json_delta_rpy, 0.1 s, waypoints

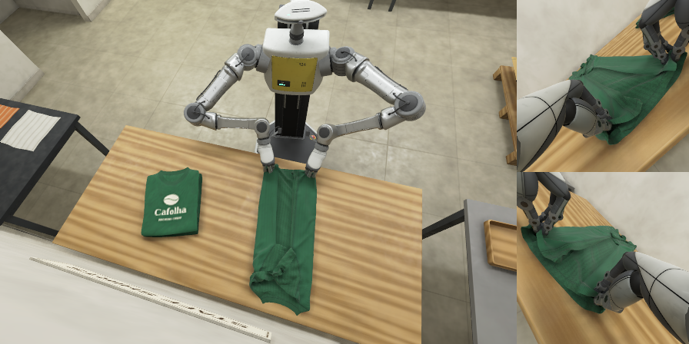R 547 -68 45, 12 3 -99, 95 28 12, 0, tips 17 39 135, 26 54 136, 10 57 136, -11 52 132. L 552 130 46, 12 -4 -99, -95 30 -12, 0, tips 17 -43 135, 25 -54 136, 7 -52 136, -11 -51 131. Base. Camera 1161 28 1220, -44 -12 -89, -14 99 -6

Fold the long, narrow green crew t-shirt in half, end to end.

{"right": {"position": {"x": -5.3, "y": 1.0, "z": -11.6}, "rotation": {"roll": 0.4, "pitch": 0.2, "yaw": 0.0}, "thumb": {"thumb_x": 7.0, "thumb_y": 45.8, "thumb_z": -25.0}, "index": {"index_x": -8.4, "index_y": -25.9, "index_z": -14.0}, "middle": {"middle_x": -4.1, "middle_y": -13.8, "middle_z": -7.8}, "ring": {"ring_x": 0.0, "ring_y": -0.8, "ring_z": -0.4}}, "left": {"position": {"x": -5.1, "y": 1.4, "z": -12.9}, "grip": 0.01, "thumb": {"thumb_x": 6.0, "thumb_y": -43.9, "thumb_z": -25.0}, "index": {"index_x": -7.5, "index_y": 25.4, "index_z": -14.0}, "middle": {"middle_x": -2.6, "middle_y": 14.1, "middle_z": -8.2}, "ring": {"ring_x": 0.0, "ring_y": 0.6, "ring_z": -0.1}}, "base": {"forward": 0.3, "left": 0.2, "turn_left": 0.0}}
